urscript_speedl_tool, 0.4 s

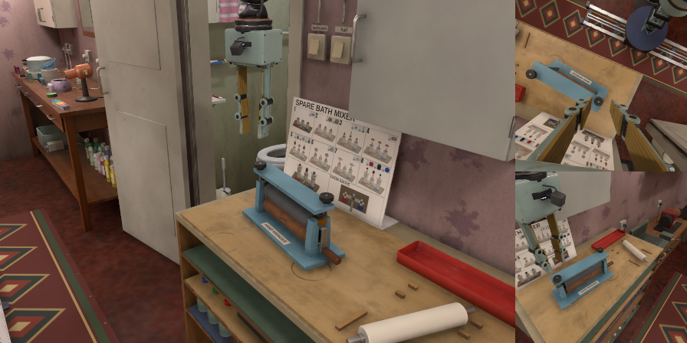R -10 310 1054, 0 100 0, -78 0 63, 48. Base. Camera 591, 0 38 92, 100 0 0

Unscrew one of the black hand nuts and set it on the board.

speedl(in_tool([-0.025, -0.008, 0.087, 0.00, 0.00, 0.00]), a=5)
rq_move(186)
set_base([0.000, 0.000, 0.000])
